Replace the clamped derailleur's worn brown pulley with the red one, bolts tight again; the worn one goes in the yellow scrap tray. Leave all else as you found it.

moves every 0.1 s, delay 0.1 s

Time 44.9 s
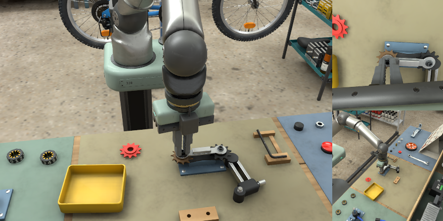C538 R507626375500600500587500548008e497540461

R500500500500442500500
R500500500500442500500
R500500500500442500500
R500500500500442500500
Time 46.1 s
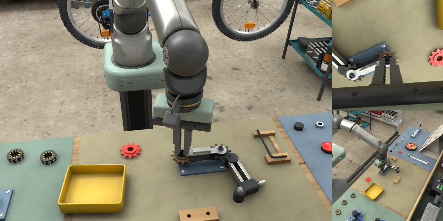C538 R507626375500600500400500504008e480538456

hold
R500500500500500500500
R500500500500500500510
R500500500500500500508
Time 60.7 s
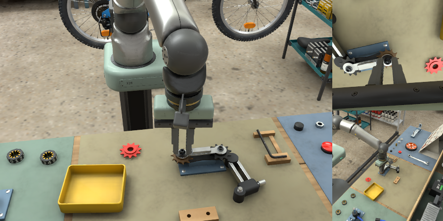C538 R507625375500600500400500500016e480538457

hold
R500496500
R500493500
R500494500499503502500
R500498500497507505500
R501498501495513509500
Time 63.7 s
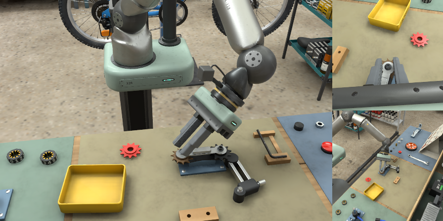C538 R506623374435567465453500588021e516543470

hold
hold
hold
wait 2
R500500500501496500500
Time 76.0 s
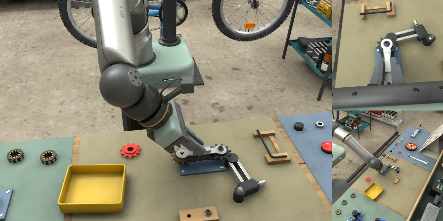C538 R518625377565576509514500401012e465542452

R500498500499502504500
R500499502499507504500
R500499505500513503500
R500499507500518502500
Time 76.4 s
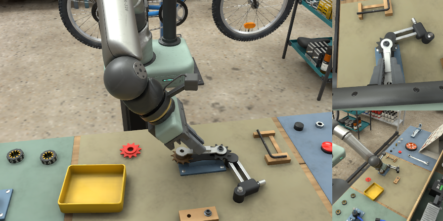C538 R518624378561579502503500400012e467537456

R501500508500520501500
R501500508500521500500
R501500508500521500500
R502500508500521501500
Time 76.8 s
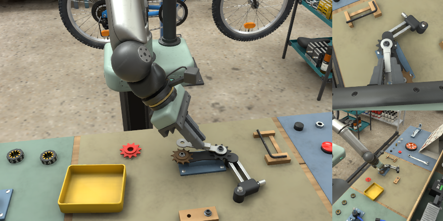C538 R518624381558579483472500404012e469529466

R503500507500522500500
R504500507501522500500
R504500507500521500500
R505500506500521501500
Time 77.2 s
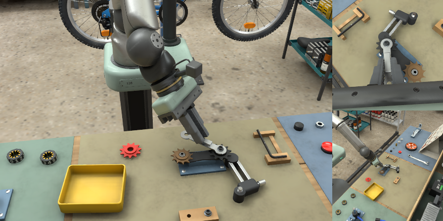C538 R520625384549579465442500419012e472524476

R505500506500521500500
R505501505498517498500
R504502503496513497500
R503503501495506495500
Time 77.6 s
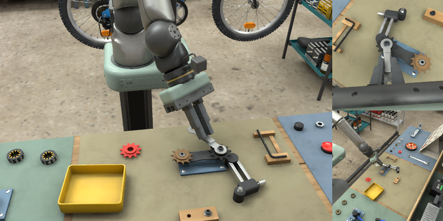C538 R522625386540577450422500437012e475522481

R500502501495502495500
R499501501
hold
hold
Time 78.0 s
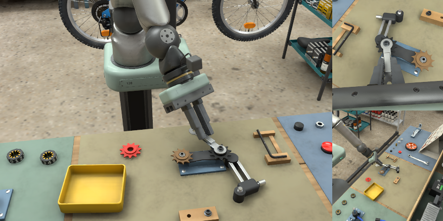C538 R522626387542573446421500439012e467522479

R500500500
R500500500500500500514
hold
hold
hold
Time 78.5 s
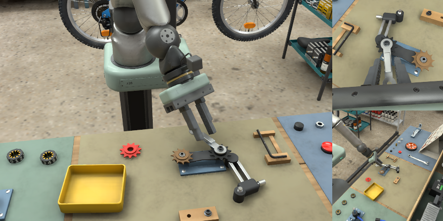C538 R522626387542573446421500439026e467522479

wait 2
R500498500
R500495500
R500493500
R499492499499500500500
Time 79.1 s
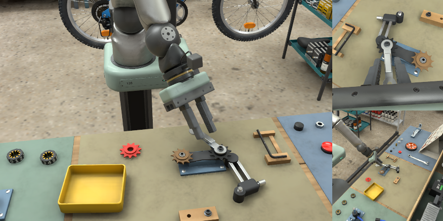C538 R522624387542573446421500439026e469521481

R496493497499497499500
R492493493498494497532
R485494488496491495500
R479494484494487493500
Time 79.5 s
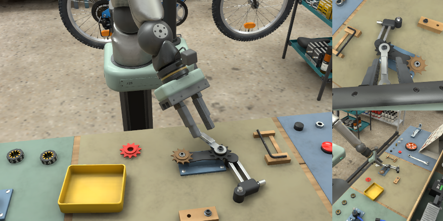C538 R518621384549569447426501432058e464522480

R476496481493486492500
R477500482492486492500
R483503487493490493500
R489504491496494495500
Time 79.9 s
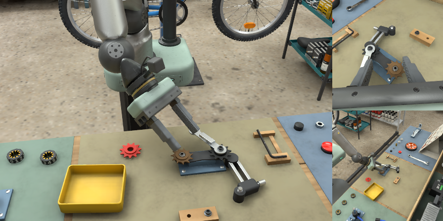C538 R508620376567557452441501419058e454527471

R495502496498497498500
hold
hold
hold
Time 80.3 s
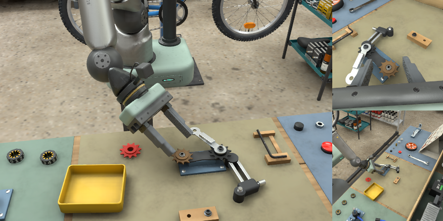C538 R507621375569555453443500418058e452529470

R502505499
R504509497e494506492
R504513496e493508490
R502514498
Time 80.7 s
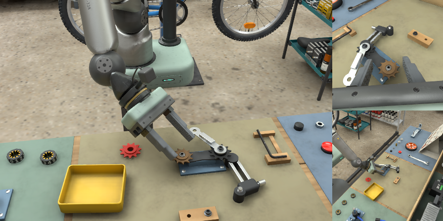C538 R508624374569555453443500418058e450531467

R502511499
R501507500
hold
R500501500
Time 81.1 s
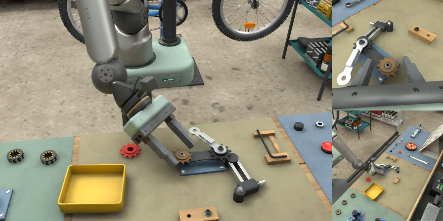C538 R509628374569555453443500418058e449533464

hold
R500500500500500500460
R500500500500500500460
R500500500500500500460
R500500500500500500490
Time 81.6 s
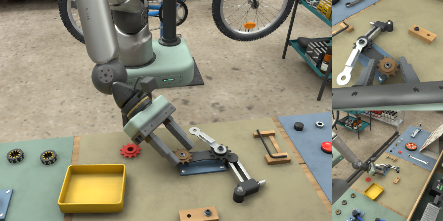C538 R509628374569555453443500418045e449533464

R500500500500500500490
R500500500500500500490
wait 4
R500497500
R500494500
R500490500
R499489500
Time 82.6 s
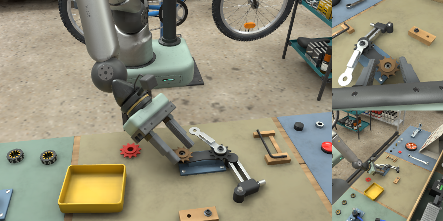C538 R509625374569555453443500418045e450532466

R495491498501503501500
R489494495502506502500
R481494491503511503500
R473493488505517504500
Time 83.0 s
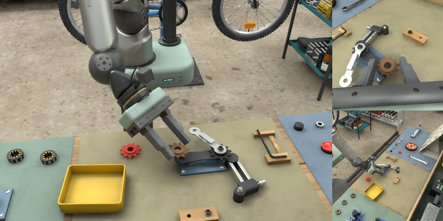C538 R504622372562558448435501424045e452529470

R466492486505522504500
R462492483503525504500
R459495481501526503500
R460498482500525502500
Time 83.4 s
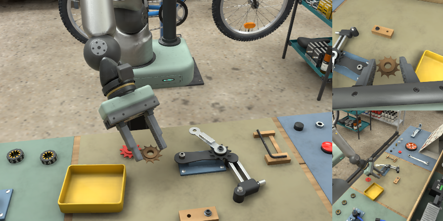C538 R488619365537564433412500452045e455525474

R466502486499521501500
R474504489498517500500
R478503490497515500500
R476503489496516500500
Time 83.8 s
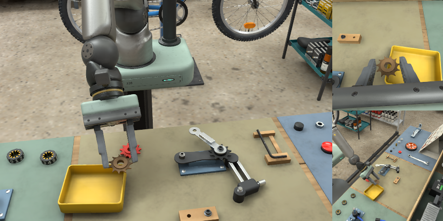C538 R475620359517562424402499478045e463525473

R473504488495517499500
R474505488494516499500
R481504491495512499500
R489503495496507500500
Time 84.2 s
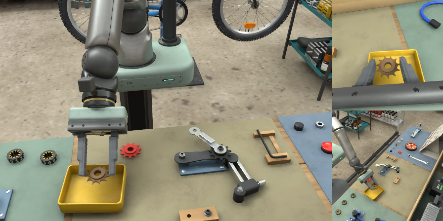C538 R464622355500556417400500500045e476528469

R495501498498503500500
hold
R500500500
hold
R500503500
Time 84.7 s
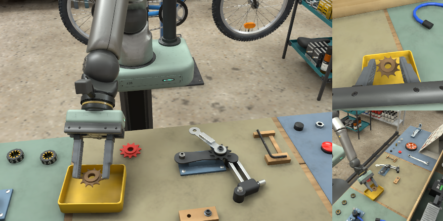C538 R463623354498555416400500503045e478529468

R500509502
R500516502
R500520501
R500520501
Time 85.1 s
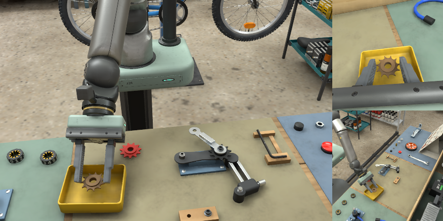C538 R463629355498555416400500502045e480532465

R500513501e510508492
R500507500
hold
hold
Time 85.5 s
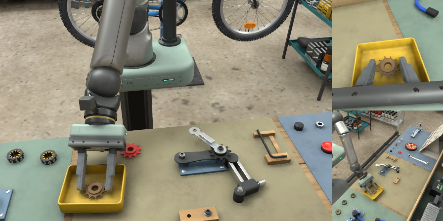C538 R463633355498555416400500503045e482534462

hold
R500500500500500500511
hold
hold
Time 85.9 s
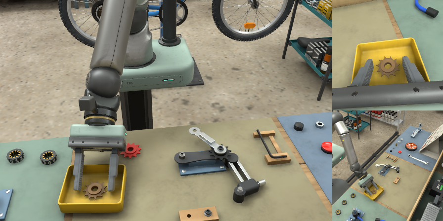C538 R463633355498555416400500503056e482534462

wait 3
R500497500
R500495500
R500492500
R500491501
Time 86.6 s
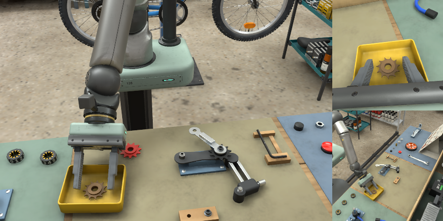C538 R463631355498555416400500502056e482533463

R502490504501498500500
R504489508502495500500
R506485515502491501500
R511482522503487501500
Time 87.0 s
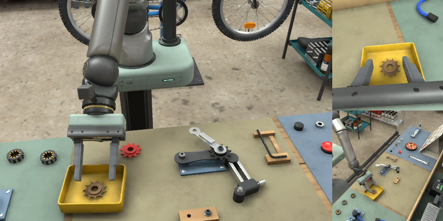C538 R465625359504557418400499495056e477528469

R515482529503484500500
R516485533503481500500
R517495535502478500500
R517505535500478499500
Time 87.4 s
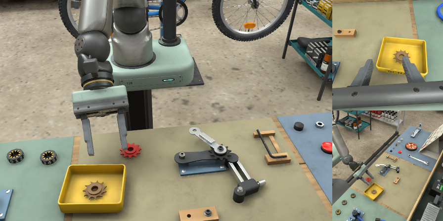C538 R471619372526560424405499467056e466521481

R516512532499481498500
R514515527499484498500
R510514519499489499500
R505510511499493499500
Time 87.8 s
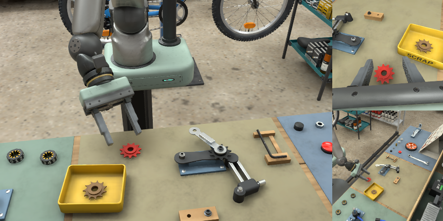C538 R477625384544558431416500446056e463521481

R502505505
R501502501500499500500
hold
R500500500
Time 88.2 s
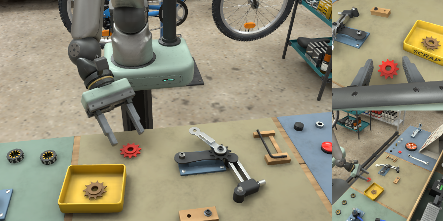C538 R478626386547557432418500443056e463522480

hold
hold
R501506498
R503512496
R503514496
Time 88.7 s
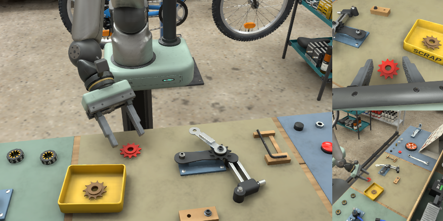C538 R479629385547557432418500443056e463523478

R502514498
R501511499
R500508500
hold
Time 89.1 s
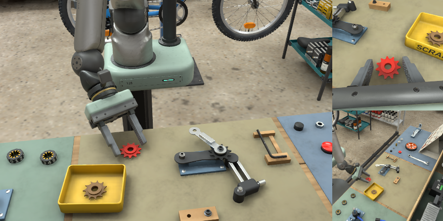C538 R479634384547557432418500443056e463525473

R500501500
hold
R500500500500500500460
R500500500500500500460
R500500500500500500460
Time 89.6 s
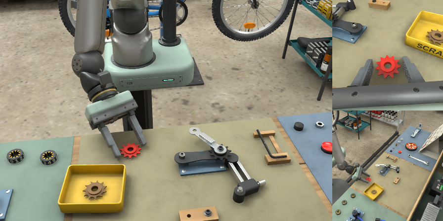C538 R479634384546557432418500443045e463525473

R500500500500500500490
R500500500500500500490
R500500500500500500490
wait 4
R500498500
R500496500
R500493500
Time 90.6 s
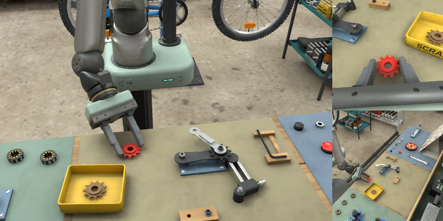C538 R479633384547557432418500443045e463525474

R501492499
R504492499501497502500
R509492497502494504500
R516488495504491506500
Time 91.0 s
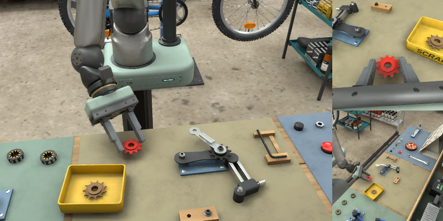C538 R481629383548559435420499440045e464524477

R523485493506487508500
R528485491506482509500
R532487489506478510500
R533492489507477509500
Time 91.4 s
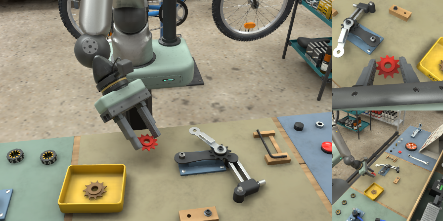C538 R493623379553571454439495421045e467524476

R532497490507477507500
R528502491506479505500
R524504493504482503500
R517504495503487501500
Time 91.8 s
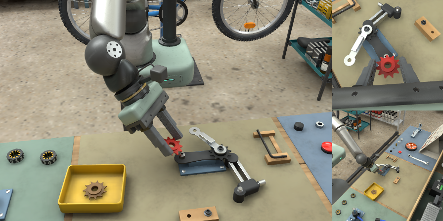C538 R506623375558579479467499405045e473530465

R511504497502492500500
R505502499501496500500
hold
R500500500
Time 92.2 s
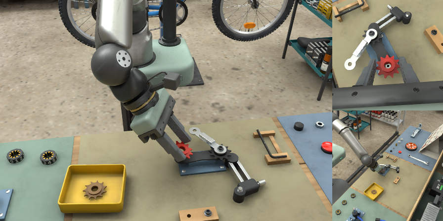C538 R509624375559580485475501403045e473533462

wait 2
R501502500
R502503499
R503504499
R502504500
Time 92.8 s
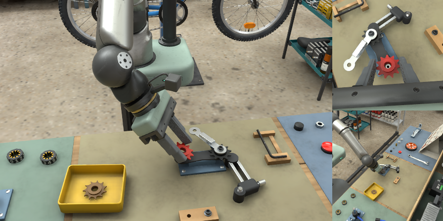C538 R510625374559580485475501403045e474533461

R501504500
R499502500
R498501501
R498501501499500498500
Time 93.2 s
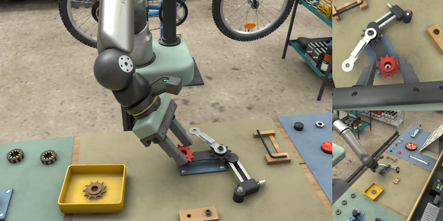C538 R509626375559580485475501403045e474533461

R499501500498500494500
R499501500498500491500
R499502500497500488500
R499503500496500487500
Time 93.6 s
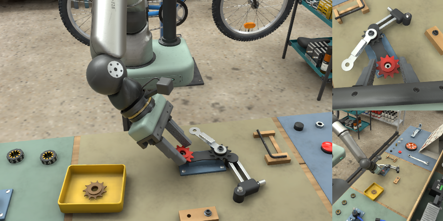C538 R509627375569570482475500403045e469534460

R499503500496500487500
R500503500497500489500
R500501500498500493500
R500501500
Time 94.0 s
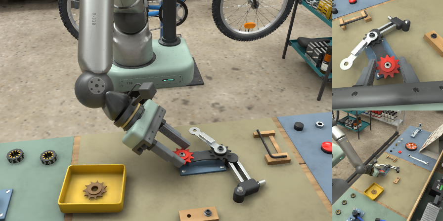C538 R509628375579558479475500403045e463537457

hold
hold
R500500500500500500513
hold
